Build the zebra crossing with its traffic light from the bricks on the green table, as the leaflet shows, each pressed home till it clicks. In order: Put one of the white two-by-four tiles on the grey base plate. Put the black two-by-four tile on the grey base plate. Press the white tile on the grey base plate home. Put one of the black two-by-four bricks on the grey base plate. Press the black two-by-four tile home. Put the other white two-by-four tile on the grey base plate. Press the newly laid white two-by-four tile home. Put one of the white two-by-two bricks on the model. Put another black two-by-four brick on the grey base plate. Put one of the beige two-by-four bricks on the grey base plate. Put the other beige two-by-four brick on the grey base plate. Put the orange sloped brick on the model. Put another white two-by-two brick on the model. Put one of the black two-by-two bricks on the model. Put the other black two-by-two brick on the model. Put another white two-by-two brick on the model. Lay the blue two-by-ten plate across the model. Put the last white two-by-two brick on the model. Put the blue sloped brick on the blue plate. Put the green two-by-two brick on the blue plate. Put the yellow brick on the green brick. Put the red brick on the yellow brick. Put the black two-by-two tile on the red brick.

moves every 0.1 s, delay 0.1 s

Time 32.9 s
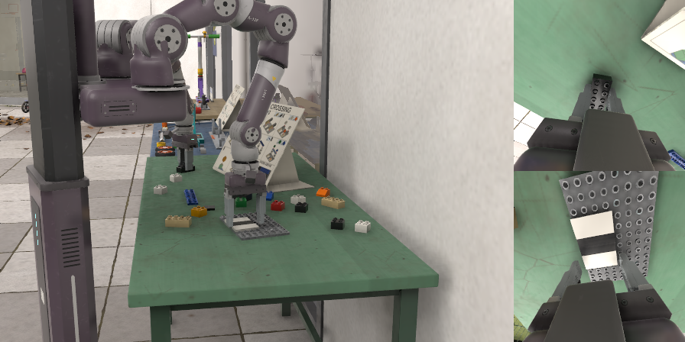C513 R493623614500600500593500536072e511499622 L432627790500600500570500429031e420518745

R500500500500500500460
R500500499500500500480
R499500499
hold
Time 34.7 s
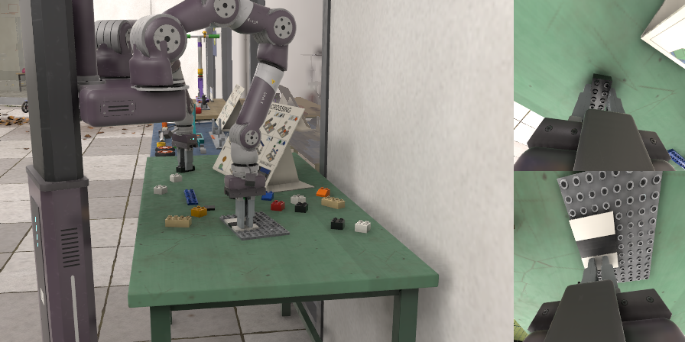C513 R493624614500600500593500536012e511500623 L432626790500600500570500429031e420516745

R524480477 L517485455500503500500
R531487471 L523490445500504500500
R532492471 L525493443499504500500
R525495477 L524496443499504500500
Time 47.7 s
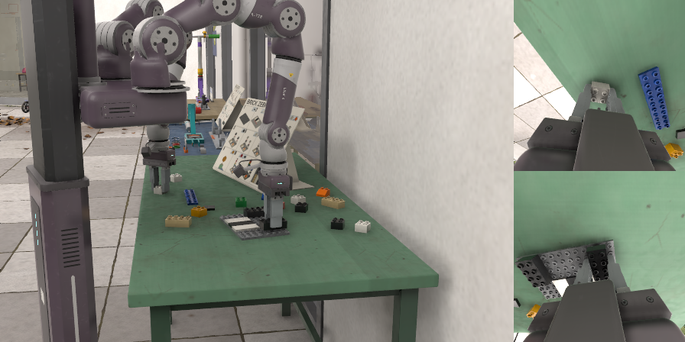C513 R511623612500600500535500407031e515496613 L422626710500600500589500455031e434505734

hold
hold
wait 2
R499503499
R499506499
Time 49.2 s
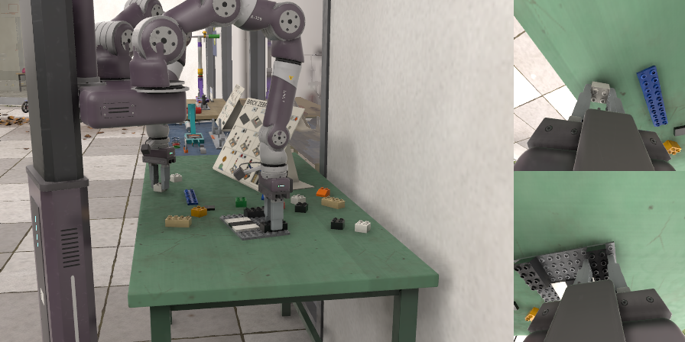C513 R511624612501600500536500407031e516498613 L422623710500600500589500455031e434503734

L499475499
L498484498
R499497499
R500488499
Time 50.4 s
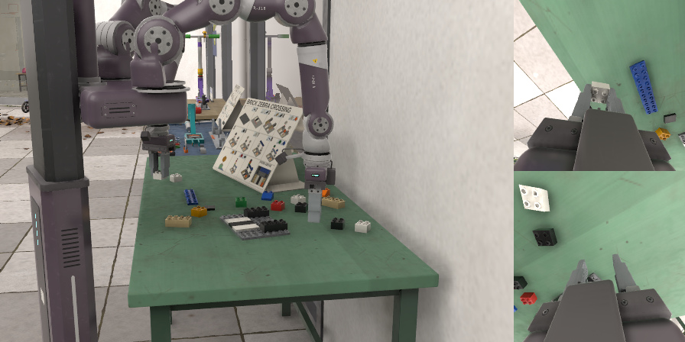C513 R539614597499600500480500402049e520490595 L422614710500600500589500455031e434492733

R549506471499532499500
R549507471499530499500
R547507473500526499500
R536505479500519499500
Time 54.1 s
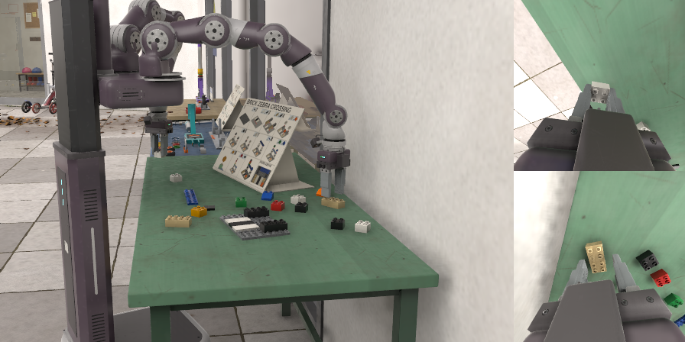C513 R556619673500600499427500431049e511508673 L407615801500600500590500456031e418492824

hold
L500499499
hold
hold
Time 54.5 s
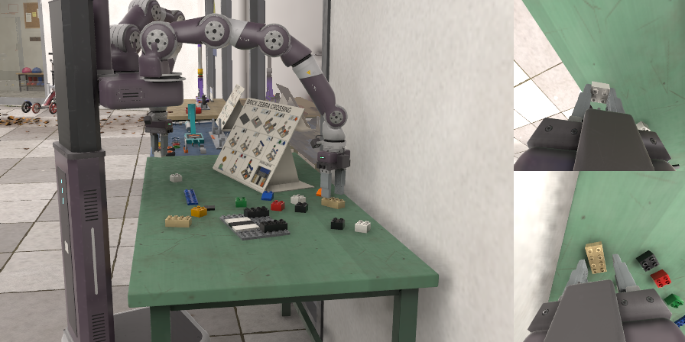C513 R556619673500600500427500431049e512508674 L407614801500600500590500456031e418492824

hold
hold
hold
R501505501
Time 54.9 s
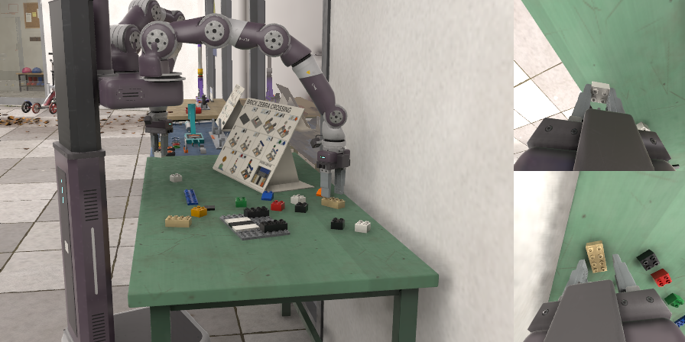C513 R556619673500600500427500431049e511508674 L407615801500600500590500456031e418492824

R502511503
R501514502
R500512501
R499507500
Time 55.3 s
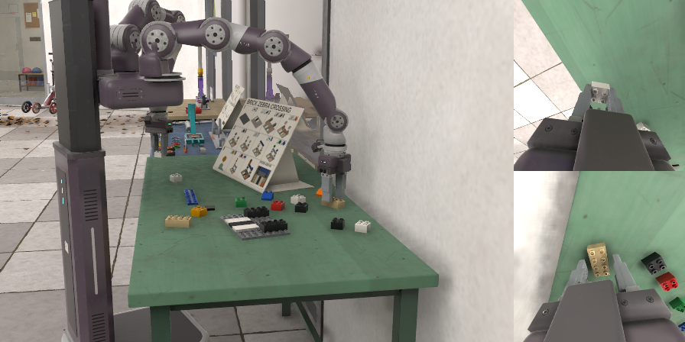C513 R557623674500600500427499431049e511513674 L407615801500600500590500456031e418492824

R499501500500500500460
R499499500500500500460
R499499500500500499460
R499499499500500499490
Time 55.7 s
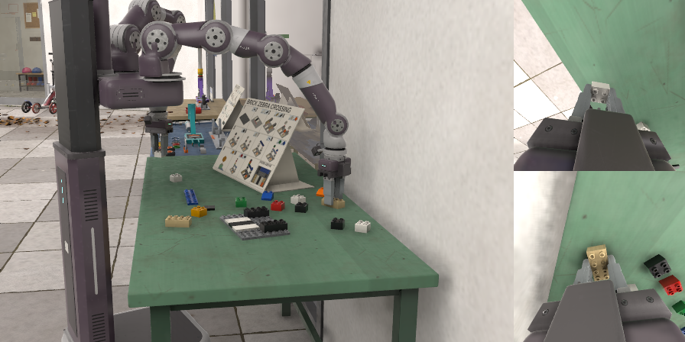C513 R557625674500600500427499431031e511516674 L407615801500600500590500456031e418492824

R499498499500500500490
R499489499500500500490
R497479497500499500500
R486474486500493500500
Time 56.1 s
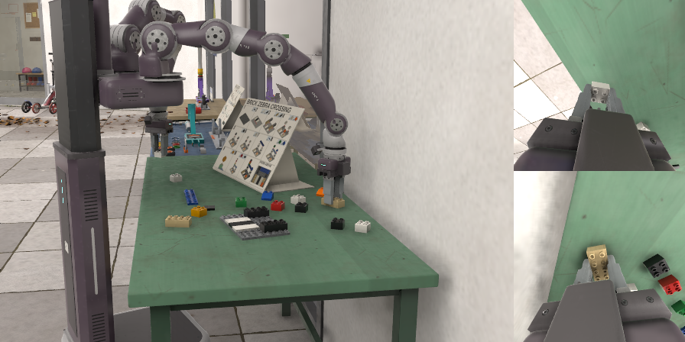C513 R557623674500600500427500431031e511513674 L407615801500600500590500456031e418492824

R474474473500487500500
R465481463501483501500
R460490458500480501500
R459496457500477501500
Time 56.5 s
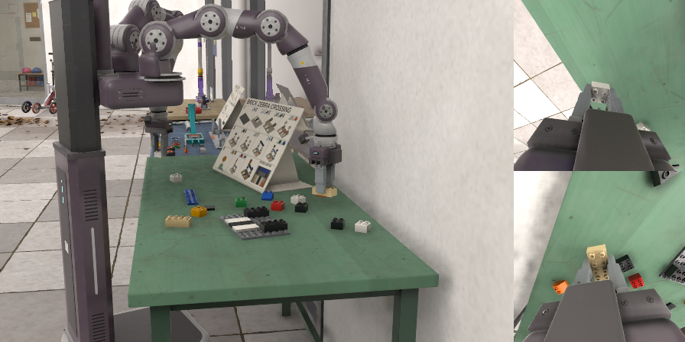C513 R547613663501600500440501420031e509498666 L407615801500600500590500456031e418492824

R458499457500475501500
R459500456500475501500
R458499456500475500500
R458499456499475500500
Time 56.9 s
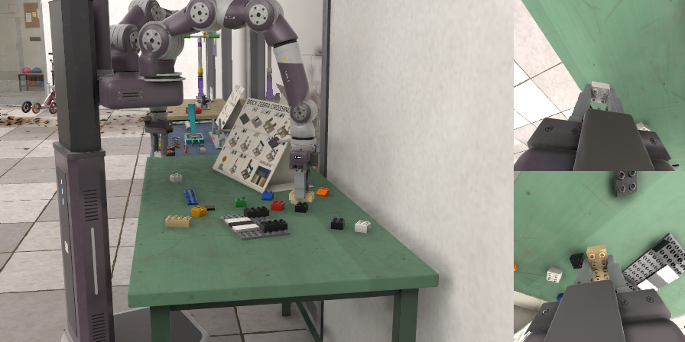C513 R530613644500600501473501404031e503492651 L407615801500600500590500456031e418492824

R458500457499475500500
R459501457500476500500
R459501457500478501500
R460502458499480501500
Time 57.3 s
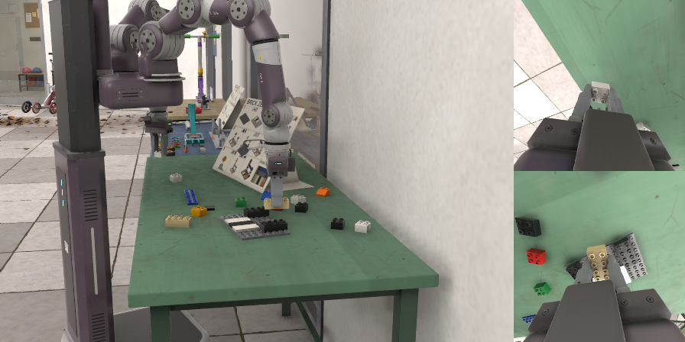C513 R510613622501600501514501401031e490490631 L407615801500600500590500456031e418492824

R463503462499483500500
R473506472500489500500
R485509484500494500500
R493506493
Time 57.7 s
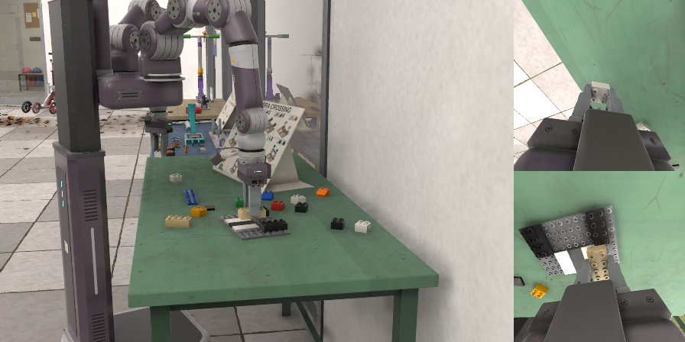C513 R497615607500600501534501406031e482493621 L407614801500600500590500456031e418492824

R498502498499499500500
hold
hold
R501500499
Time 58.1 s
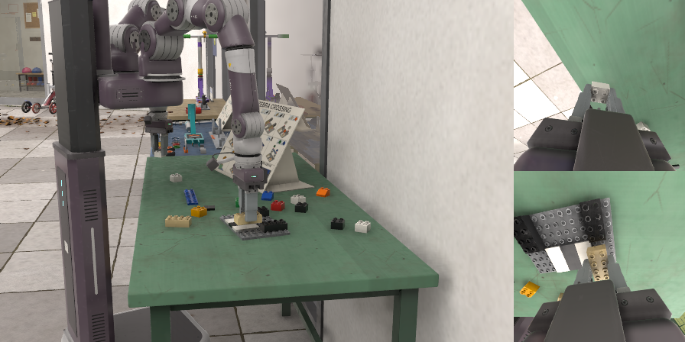C513 R496617606500600500536500407031e482493621 L407614801500600500590500456031e418492824

R503501497
R502505498
R500510500
R500510500
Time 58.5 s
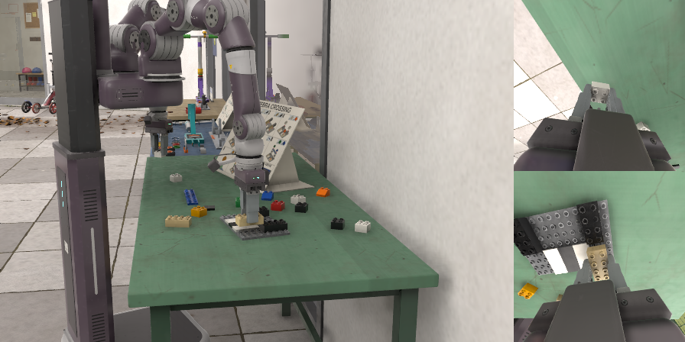C513 R497618605500600500536500407031e482495620 L407614801500600500590500456031e418492824

R500508501
R500506501
R500503501
R500501501
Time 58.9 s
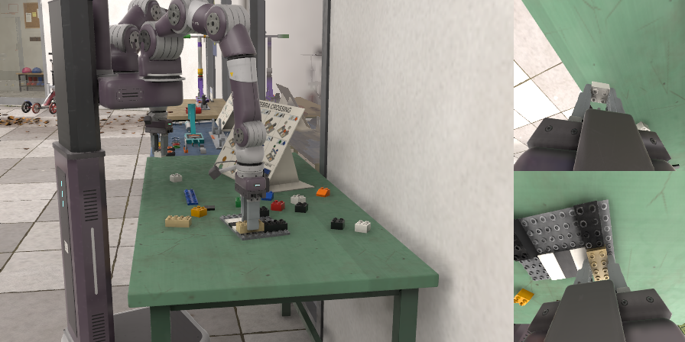C513 R497622605500600500536500407031e482499620 L407614801500600500590500456031e418492824

R500501501
hold
hold
R499503500
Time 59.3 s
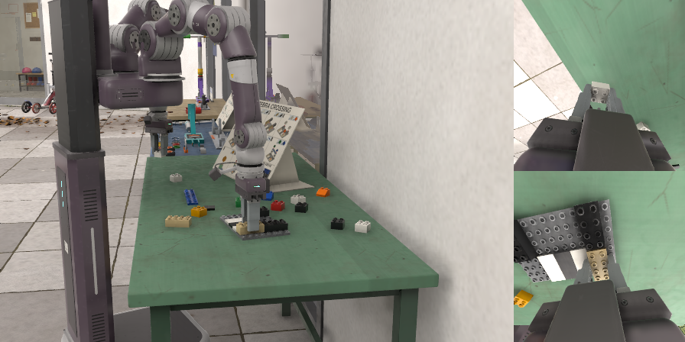C513 R498623606500600500536500407031e483499620 L407615801500600500590500456031e418492824

R499506500
R499508500
R499510500
R499510500
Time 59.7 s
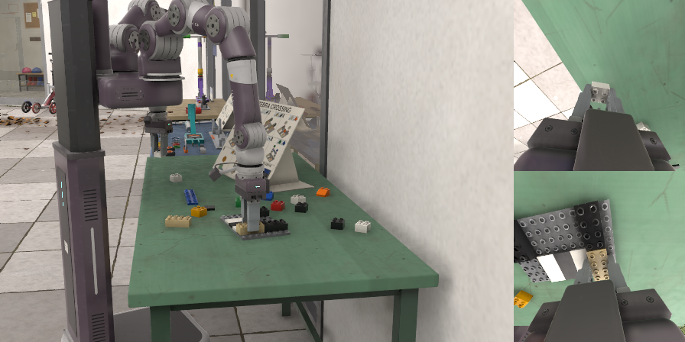C513 R498623606501600500536500407031e483500620 L406615801500600500590500456031e418492824

R499509501
hold
hold
R499504500
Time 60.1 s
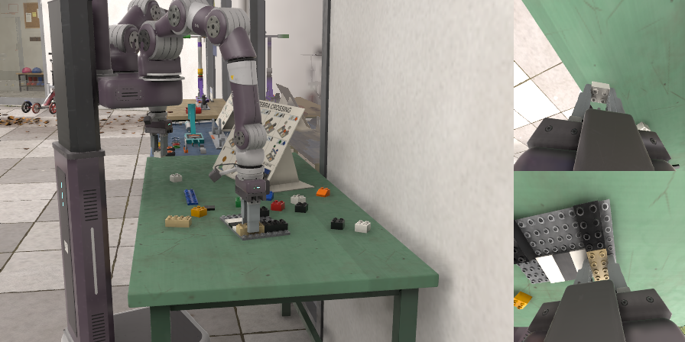C513 R498624606500600499536499407031e483501620 L406615801500600500590500456031e418492824

R499499500501500500518
hold
R500498500
hold
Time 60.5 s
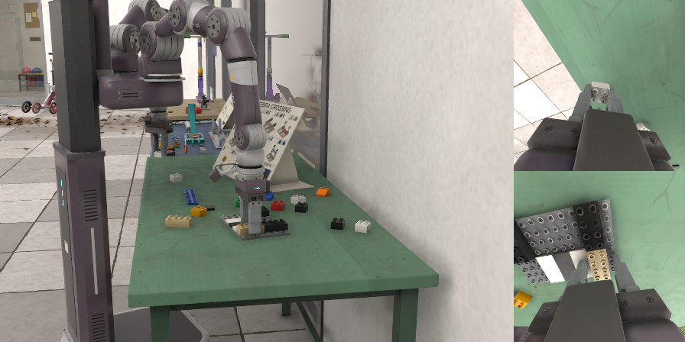C513 R498624605500600500536500407049e483500620 L407614801500600500590500456031e418492824

R499496501
R499488501
R496480502500501500500
R480477509500505500500
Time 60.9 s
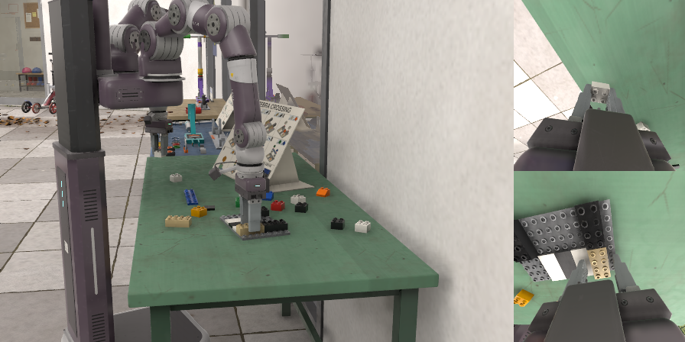C513 R498621606500600500536500407049e483498620 L407614801500600500590500456031e418492824

R463478516500509500500
R452487521500512500500
R446498524500515501500
R445506524501516501500
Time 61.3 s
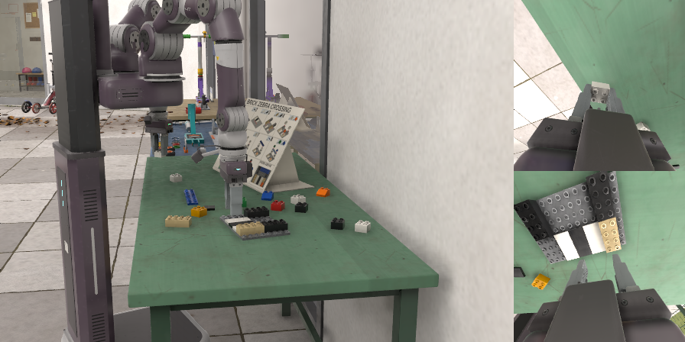C513 R484613611501600499524499403049e476488620 L407614801500600500590500456031e418492824

R445509525501516500500
R447509524500515500500
R452508522500513501500
R463506518500509501500
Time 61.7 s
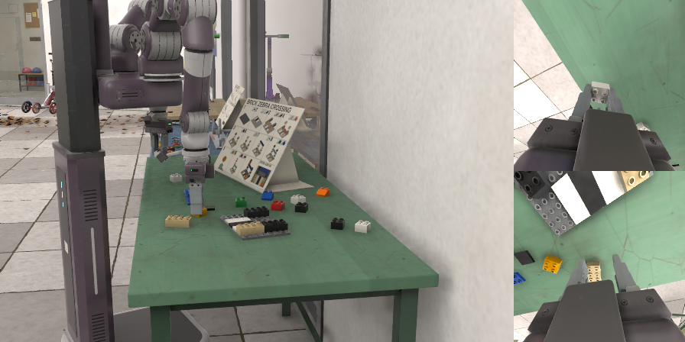C513 R460616621501600500501500400049e462490613 L407614801500600500590500456031e418492824

R475504512500505501500
R487502506
Re498503493
hold
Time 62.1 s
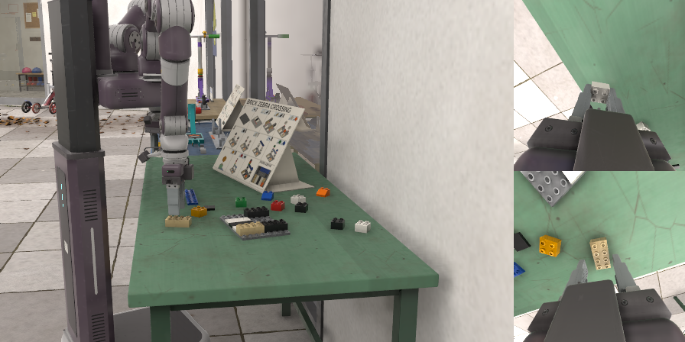C513 R448618626500600500491500400049e452494610 L407614801500600500590500456031e418492824

hold
R502506498
R503513497
R502515498
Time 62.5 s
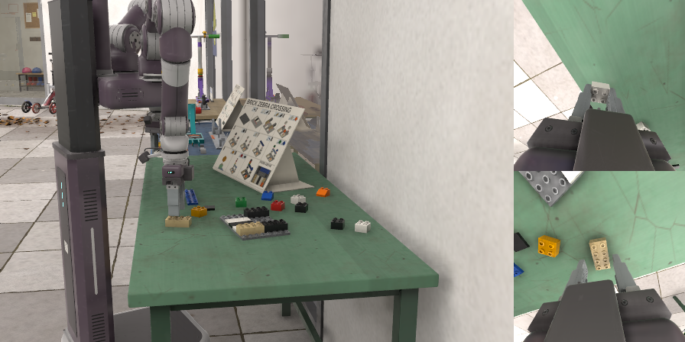C513 R448620626500600500491500400049e452495609 L407614801500600500590500456031e418492824

R501514499
R500508500
R500502501500500500460
R500499501500500500460
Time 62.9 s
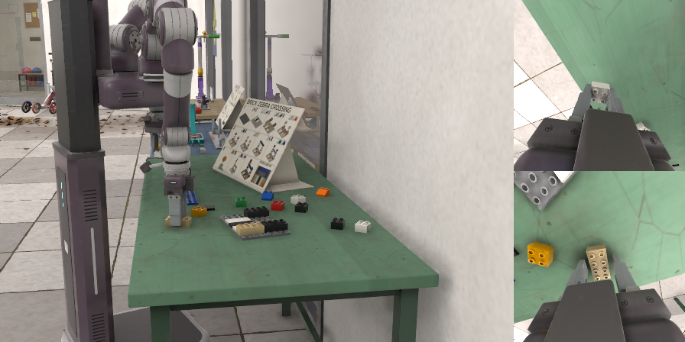C513 R449625625500600500491500400049e453501609 L407614801500600500590500456031e418492824

R500499500500500500465
hold
R499498500
R500490501
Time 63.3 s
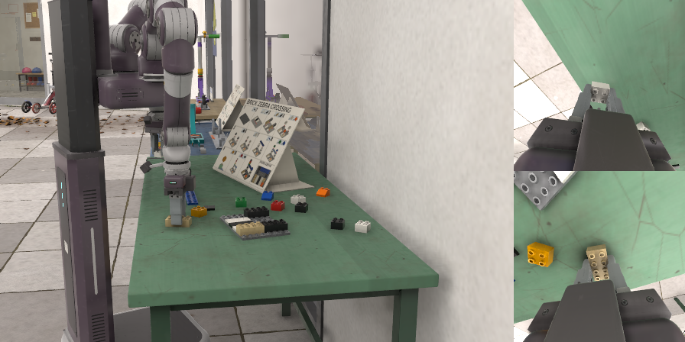C513 R449625625499600500491500400031e454501609 L407614801500600500590500456031e418492824

R504482502500499500500
R521480505500493500500
R539482509500487499500
R549487512500482499500
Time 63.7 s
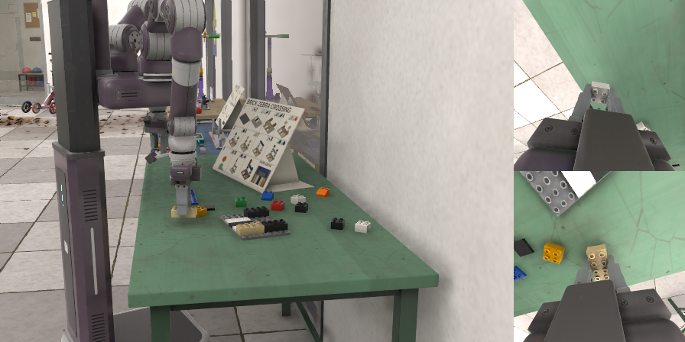C513 R455618627499600500499500400031e459495611 L406614801500600500590500456031e418492824

R552491514500479500500
R552494514500480500500
R547497512501483499500
R534503508501488499500
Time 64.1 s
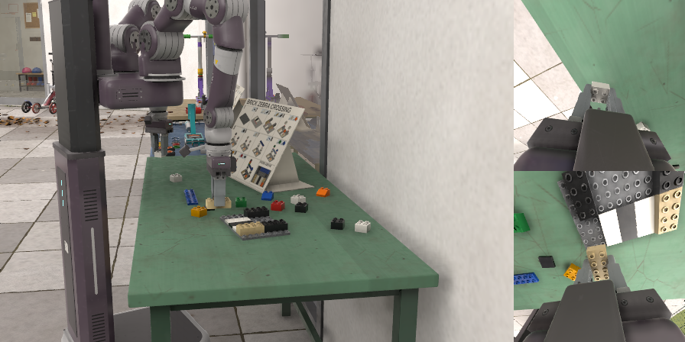C513 R478615633499600499528500404031e481489626 L407615801500600500590500456031e418492824

R518507504501494499500
R507505501500497499500
R502501500500499499500
hold
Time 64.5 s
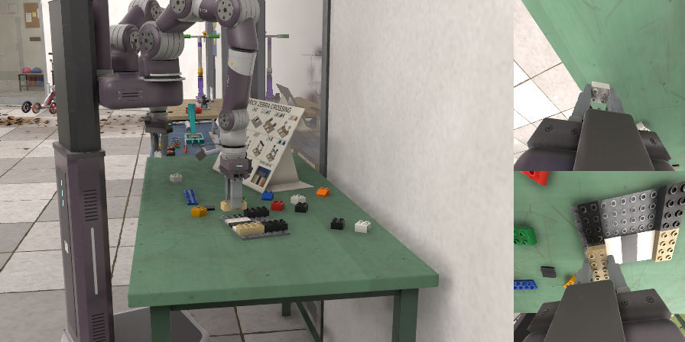C513 R486617635500600500536500407031e488490632 L407614801500600500590500456031e418492824

hold
R499505500
R499511500
R499512500
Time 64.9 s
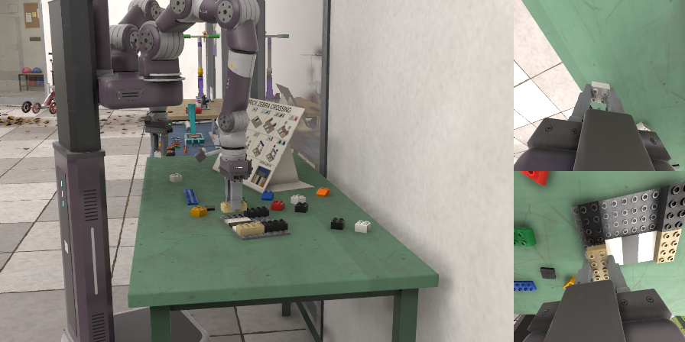C513 R485619635500600500536500407031e488491632 L407615801500600500590500456031e418492824

R499509500
R500506500
R500504500
R500502500
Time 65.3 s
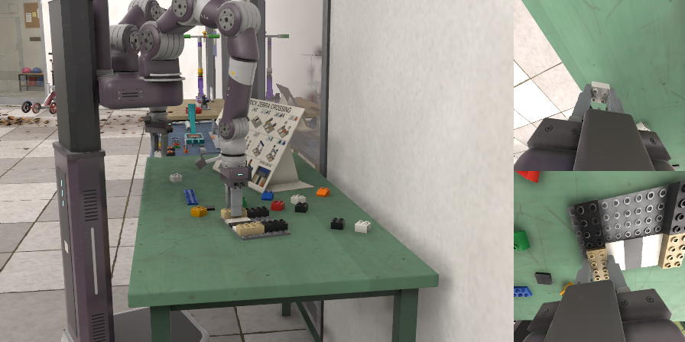C513 R486623635500600500536500407031e489496632 L407614801500600500590500456031e418492824

hold
R500500500
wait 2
R500503500
R500506500
R500508500
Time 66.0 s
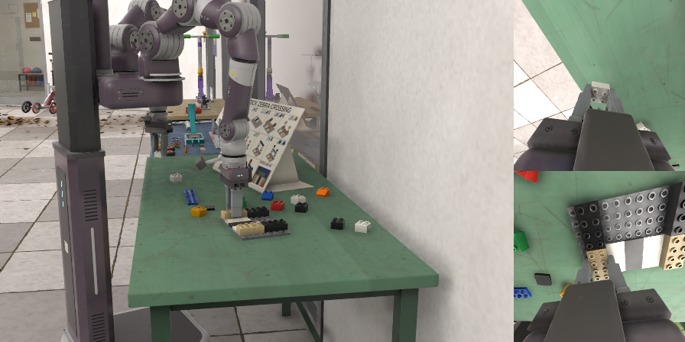C513 R486623635500600500536500407031e489497632 L407615801500600500590500456031e418492824

R500510500
R500511500
hold
hold
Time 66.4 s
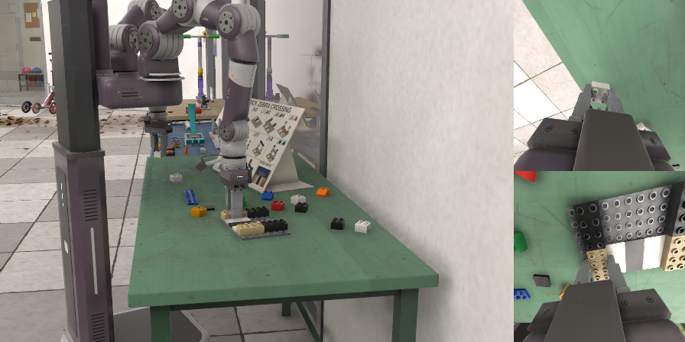C513 R486624635500600500536500407031e489498632 L406615801500600500590500456031e418492824

R500504500
R500500500500500500518
R500499500
hold
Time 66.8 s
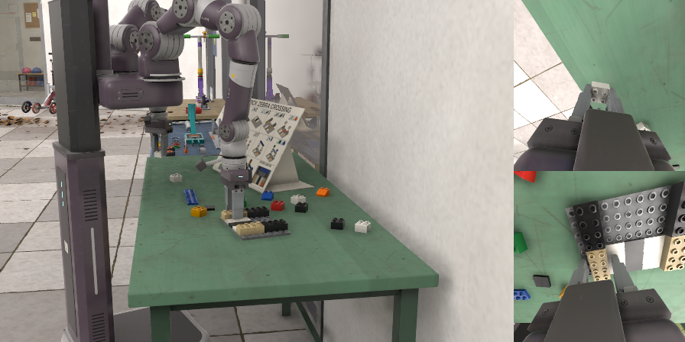C513 R486624635500600500536500407049e489498632 L407615801500600500590500456031e418492824

hold
R499497501
R499488501
R502478503
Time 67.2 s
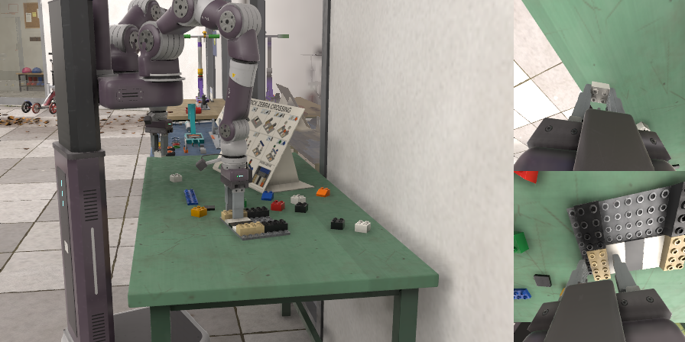C513 R486622635500600500536500407049e489495632 L407614801500600500590500456031e418492824

R515473515500497500500
R528474529500493500500
R537483538500491500500
R542493542501490500500
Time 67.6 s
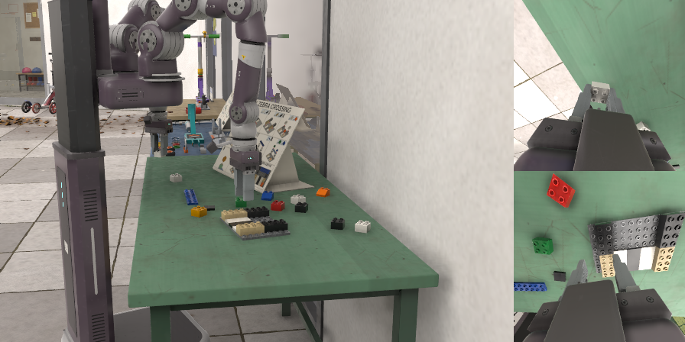C513 R497612647500600499544499410049e496485647 L407614801500600500590500456031e418492824

R543499544501489500500e525500547 Le500500499
R543501544500488500500e521504548
R542502543500488500500e515506544
R542502543500488500500
